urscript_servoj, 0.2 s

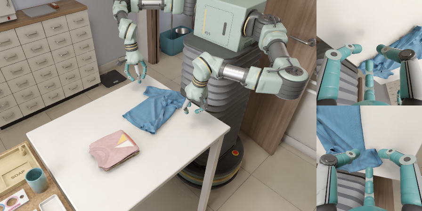R joints 93 46 -99 111 -109 84 -23, 463 -167 956, 0 23 -97, -46 -86 -20, 42, tips 0 -29 147, 25 14 146, -25 15 146. L joints 84 46 -88 117 118 -97 -80, 437 165 954, 0 -17 -98, 100 0 0, 34, tips 0 25 147, 22 -12 147, -22 -12 147. Torso joints 390. Base. Camera 1070 662 1642, -51 -57 -65, -74 67 0
servoj([1.6232, 0.8008, -1.7305, 1.9429, -1.9095, 1.4651, -0.3960]) # right
rq_move(180) # right
set_thumb([0.000, -0.029, 0.147]) # right
set_index([0.025, 0.014, 0.146]) # right
set_middle([-0.025, 0.015, 0.146]) # right
servoj([1.4745, 0.8069, -1.5300, 2.0494, 2.0627, -1.6887, -1.3961]) # left
rq_move(194) # left
set_thumb([0.000, 0.025, 0.147]) # left
set_index([0.022, -0.012, 0.147]) # left
set_middle([-0.022, -0.012, 0.147]) # left
set_torso([0.390])
set_base([0.000, 0.000, 0.0000])

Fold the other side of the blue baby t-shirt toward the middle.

servoj([1.6025, 0.7921, -1.7170, 1.9492, -1.8823, 1.4240, -0.5009]) # right
rq_move(179) # right
rq_move(193) # left
set_index([0.022, -0.013, 0.147]) # left
